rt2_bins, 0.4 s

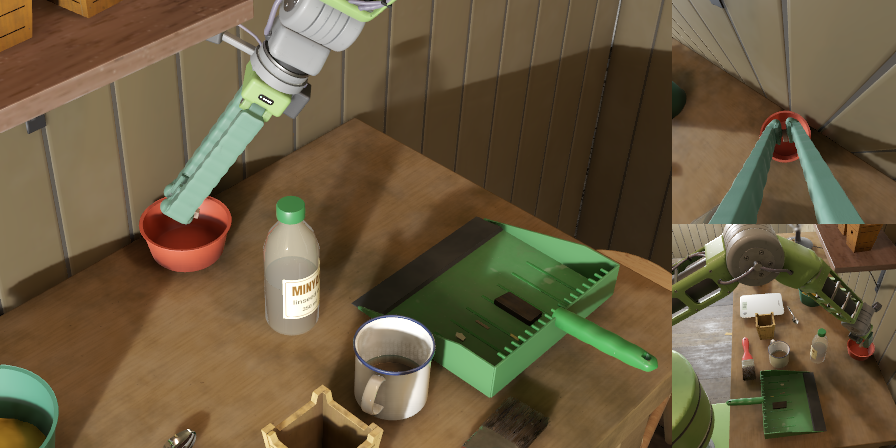R 277 -782 82, 37 -40 -84, -73 -68 0, 9. Camera 937 113 933, -56 -54 -63, -70 71 1

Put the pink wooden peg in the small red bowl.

0 129 128 104 128 128 128 255
